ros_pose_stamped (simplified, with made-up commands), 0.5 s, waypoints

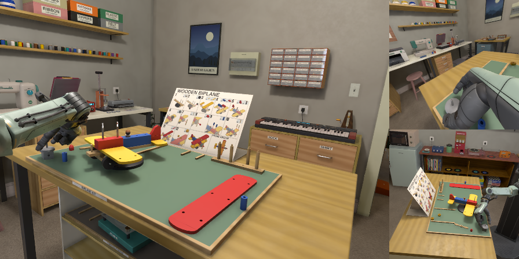R 570 -132 68, 31 61 -73, 89 -46 0, 38, tips 19 17 149, 20 95 150, 8 52 89, -13 49 80. Base. Camera -401 -254 332, 89 -41 -22, -41 -91 5
pose: {position: {x: 0.5703, y: -0.1321, z: 0.0679}, orientation: {x: -0.793, y: -0.485, z: -0.314, w: 0.192}}
gripper: {position: 0.0379}
thumb: {thumb_x: 0.0194, thumb_y: 0.0167, thumb_z: 0.1489}
index: {index_x: 0.0199, index_y: 0.0953, index_z: 0.1504}
middle: {middle_x: 0.0082, middle_y: 0.0522, middle_z: 0.0893}
ring: {ring_x: -0.0134, ring_y: 0.0485, ring_z: 0.0796}
base: {forward: 0.0000, left: 0.0000, turn_left: 0.000}

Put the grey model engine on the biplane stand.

pose: {position: {x: 0.5703, y: -0.1322, z: 0.0482}, orientation: {x: -0.794, y: -0.484, z: -0.314, w: 0.191}}
thumb: {thumb_x: 0.0195, thumb_y: 0.0161, thumb_z: 0.1489}
index: {index_x: 0.0199, index_y: 0.0955, index_z: 0.1504}
middle: {middle_x: 0.0082, middle_y: 0.0522, middle_z: 0.0894}
ring: {ring_x: -0.0134, ring_y: 0.0485, ring_z: 0.0797}
base: {forward: -0.0001, left: 0.0000, turn_left: 0.000}
